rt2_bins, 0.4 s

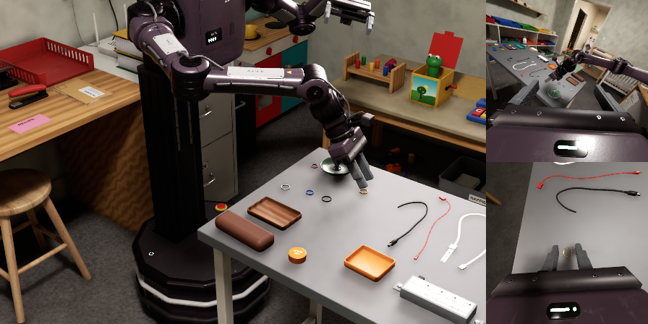R 702 -106 838, 52 10 -85, 19 -98 0, 33. L 448 188 1107, 48 -86 -17, -82 -51 25, 110. Camera 1336 -1285 1666, -57 65 -51, 76 65 -3

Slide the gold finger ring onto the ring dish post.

0 128 128 125 127 127 128 187 128 128 128 128 128 128 0
